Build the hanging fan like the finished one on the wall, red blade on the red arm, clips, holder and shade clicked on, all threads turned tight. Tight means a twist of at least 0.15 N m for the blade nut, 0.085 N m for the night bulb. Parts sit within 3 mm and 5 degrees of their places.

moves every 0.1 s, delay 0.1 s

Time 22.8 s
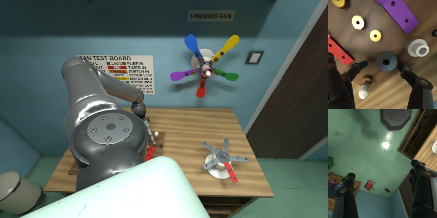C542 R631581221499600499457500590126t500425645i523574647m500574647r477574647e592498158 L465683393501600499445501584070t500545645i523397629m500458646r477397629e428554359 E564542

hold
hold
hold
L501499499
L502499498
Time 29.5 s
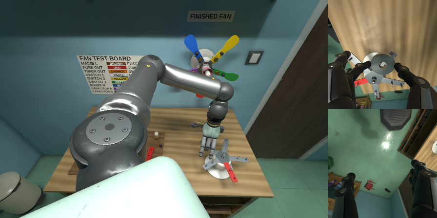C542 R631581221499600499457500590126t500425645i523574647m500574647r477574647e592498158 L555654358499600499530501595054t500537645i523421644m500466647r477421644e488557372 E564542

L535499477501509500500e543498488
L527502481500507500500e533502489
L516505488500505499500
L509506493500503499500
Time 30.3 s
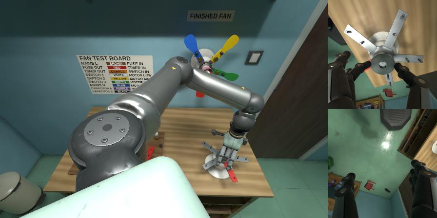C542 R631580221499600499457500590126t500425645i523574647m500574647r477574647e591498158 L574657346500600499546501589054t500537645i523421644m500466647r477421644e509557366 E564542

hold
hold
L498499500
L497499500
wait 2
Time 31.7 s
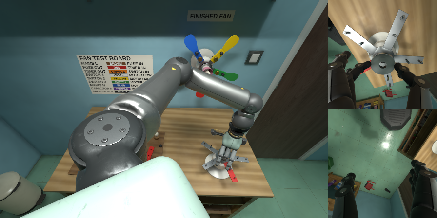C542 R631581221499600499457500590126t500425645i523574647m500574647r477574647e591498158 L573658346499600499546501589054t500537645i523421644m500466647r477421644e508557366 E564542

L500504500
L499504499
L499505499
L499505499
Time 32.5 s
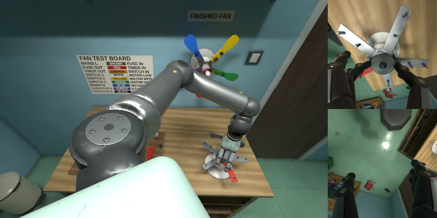C542 R631581221499600499457500590126t500425645i523574647m500574647r477574647e591498158 L573663346499600499546501589054t500537645i523421644m500466647r477421644e509560365 E564542

L499504500
L500504500
L499504499
hold
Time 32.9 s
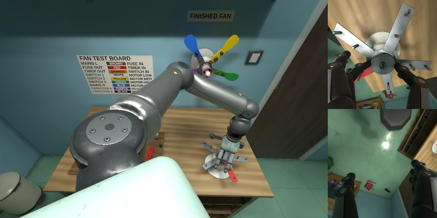C542 R631581221499600499457500590126t500425645i523574647m500574647r477574647e591498158 L573665347499600499546501589054t500537645i523421644m500466646r477421644e510561365 E564542

L499499499
hold
hold
hold
hold
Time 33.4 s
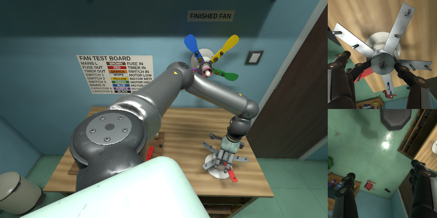C542 R631581221499600499457500590126t500425645i523574647m500574647r477574647e591498158 L573665346500600499546501589053t500537645i523421644m500466646r477421644e510561365 E564542

hold
Lt500495499i500501501m500507499r500501501
L499499499500499500500t500499500i500500501m500502500r500500501
Lt500501500i500499500m500499500r500499500
Li500500499r500500499
Lt500501500m500499500
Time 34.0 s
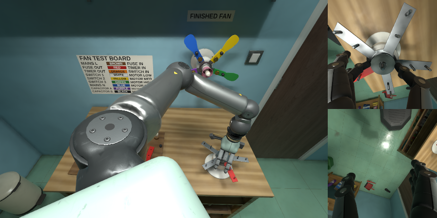C542 R631581221499600499457500590126t500425645i523574647m500574647r477574647e591498158 L573665346499600499545501589056t500538645i523421644m500465646r477421644e510561365 E564542

L499498499t500501500m500499500
L499490499t500504500i500496499m500495500r500496499
L499482500500501500500t500506500i500488494m500494500r500488494
L499480500t500505500i500487493r500487493
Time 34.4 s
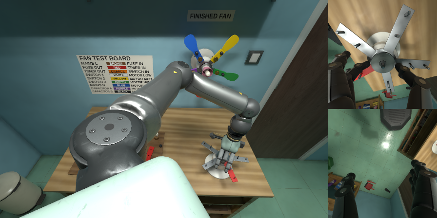C542 R631581221499600499457500590126t500425645i523574647m500574647r477574647e591498158 L573662346500600499545501589060t500540645i523419643m500463646r477419643e509560365 E564542

L499482499t500503500i500484490r500484490
L499489499t500501500i500487491r500487491
Li500490493r500490493
Li500494495r500494495
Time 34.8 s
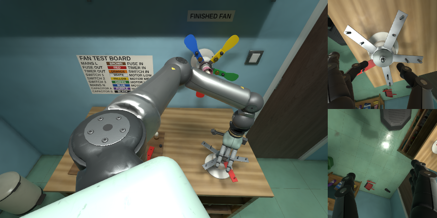C542 R631581221499600499457500590126t500425645i523574647m500574647r477574647e592498158 L573656346499600499546501589067t500544645i523403633m500459646r477403633e508557366 E564542

Li500496497r500496497
Lm500499500
Lt500505501m500495501
Lt500515503m500484502
Lt500526502m500474502
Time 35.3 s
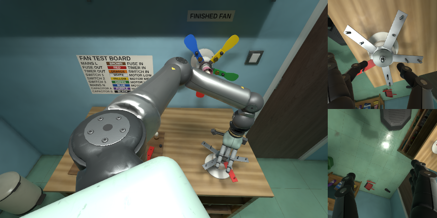C542 R631581221499600499457500590126t500425645i523574647m500574647r477574647e591498158 L573657346499600499546501589071t500545645i523397629m500456647r477397629e508557366 E564542

Lt500524500m500473499
Lt500520498m500481498
Lt500512497
hold
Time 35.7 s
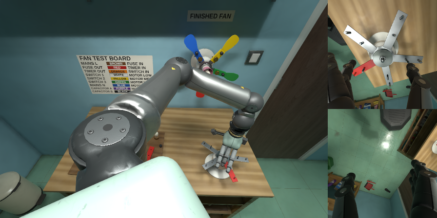C542 R631581221499600499457500590126t500425645i523574647m500574647r477574647e591498158 L573657346499600499546501589125t500571646i523397629m500428647r477397629e508557366 E564542

hold
L488499506t500500499m500502500
L476500514t500496500m500505500
L463501522t500492500m500508500
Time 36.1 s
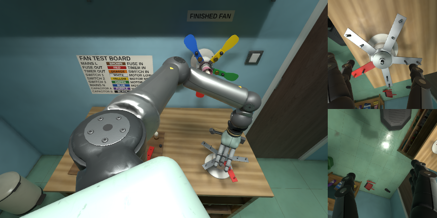C542 R631581221499600499457500590126t500425645i523574647m500574647r477574647e591498158 L570657348499600499546501589126t500574645i523397629m500427647r477397629e506557367 E564542

L456501527t500490500m500510500
L451501529500499500500t500489500m500511500
L449502529500498500500t500491499m500511499
L448502528500498500500t500493499m500510499
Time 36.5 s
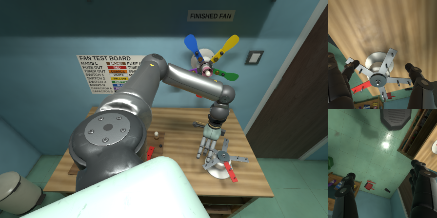C542 R631580221499600499457500590126t500425645i523574647m500574647r477574647e592498157 L552657360500600499545501589106t500563645i523397629m500439647r477397629e488557372 E564542

L447503525500498501500t500494500m500510500
L445504520499498501500t500494500m500510500
L442504516499498500500t500493500m500512497
L442505511500498500500t500492500m500512493
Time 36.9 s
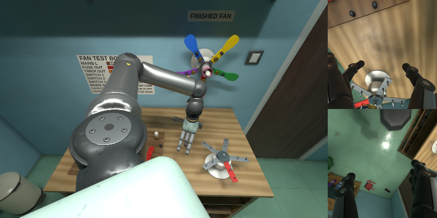C542 R631581221499600499457500590126t500425645i523574647m500574647r477574647e592498158 L528659371499600498542502591088t500557645i523397629m500451647r477397629e465556372 E564542

L441507506500497500500t500491500m500512489
L440507500500497500500t500491499m500510487
L441507495500497500500t500491496m500509490
Re501500503 L443508490500497500500t500491493m500503494e455496478
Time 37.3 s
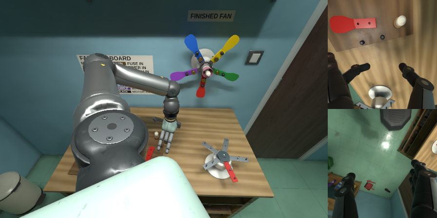C542 R631580221499600499457500590126t500425645i523574647m500574647r477574647e592498158 L503662374499600498538502592063t500548645i523397629m500467634r477397629e442554366 E564542

L443509487500496500500t500491490m500503498e456496474
L444509485500495500500t500491487e459494472
L441510484500494500500t500490489e461491470
L441510484500494500500t500495499i500501501m500504499r500501501e464490468
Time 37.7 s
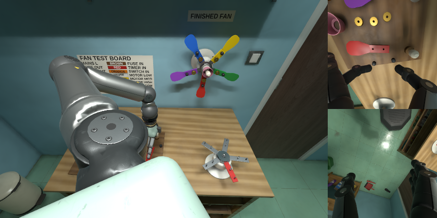C542 R631581221499600499457500590126t500425645i523574647m500574647r477574647e592498158 L478666369499600498532502595047t500536634i523397629m500471631r477397629e423551355 E564542

L442509485500494500500t500504504i500500499m500501500r500500499e468489467
L442509485500493500500t500502500i500500499r500500499e472490468
L442509485500493500500t500499496i500499499m500499500r500499499e473490465
L444509485500493500500t500499498e478491468
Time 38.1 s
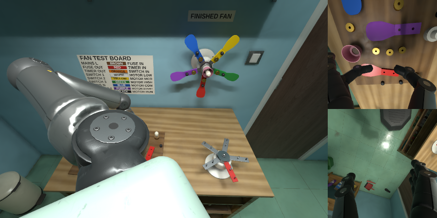C542 R632581221499600499457500590126t500425645i523574647m500574647r477574647e593499158 L453671363499600498523502597045t500535632i523398629m500472631r477398629e408547340 E564542

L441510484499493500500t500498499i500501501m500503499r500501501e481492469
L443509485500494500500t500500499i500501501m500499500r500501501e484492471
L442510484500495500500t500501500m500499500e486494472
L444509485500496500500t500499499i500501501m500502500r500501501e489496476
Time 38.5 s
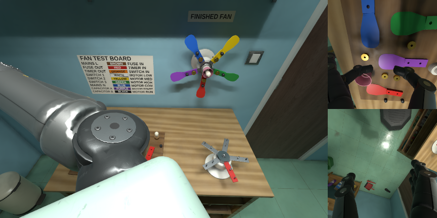C542 R632581221499600499457500590126t500425645i523574647m500574647r477574647e593498158 L428675357499600498513502599043t500533630i523398629m500473630r477398629e399543327 E564542

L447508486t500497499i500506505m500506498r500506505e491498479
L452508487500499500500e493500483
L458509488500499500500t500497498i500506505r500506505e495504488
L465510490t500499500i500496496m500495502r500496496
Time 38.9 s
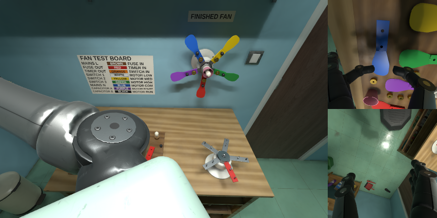C542 R632581221499600499457500590126t500425645i523574647m500574647r477574647e593498159 L405679352500600497510503599036t500531629i523402633m500477629r477402633e395542318 E564542

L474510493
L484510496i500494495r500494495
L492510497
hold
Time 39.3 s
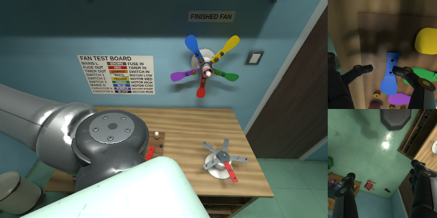C542 R632581221499600499457500590126t500425645i523574647m500574647r477574647e593498159 L396684350500600497509503600041t500530629i523398629m500472631r477398629e394545316 E564542

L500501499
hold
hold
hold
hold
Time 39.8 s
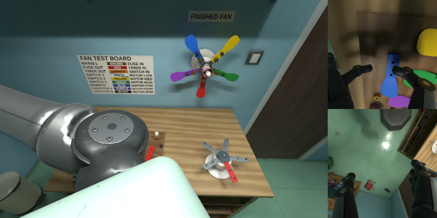C542 R632581221499600499457500590126t500425645i523574647m500574647r477574647e593498159 L395685349500600497509503600041t500530629i523397629m500472631r477397629e394547316 E564542

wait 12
L502492508500499500500
L503487516500498500500
L503495514
L501506508500500500500
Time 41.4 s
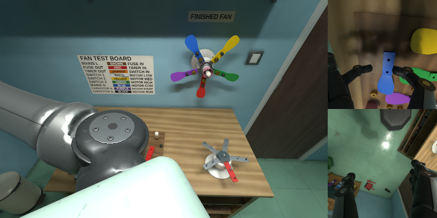C542 R632581221499600499457500590126t500425645i523574647m500574647r477574647e593498159 L396682353500600497508503600041t500530629i523397629m500472631r477397629e395545318 E564542

L500507503
hold
hold
hold
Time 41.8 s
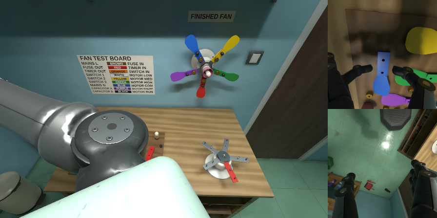C542 R632581221499600499457500590126t500425645i523574647m500574647r477574647e593498158 L397684355500600497508503600041t500530629i523397629m500472631r477397629e396547320 E564542

hold
L500499499
hold
hold
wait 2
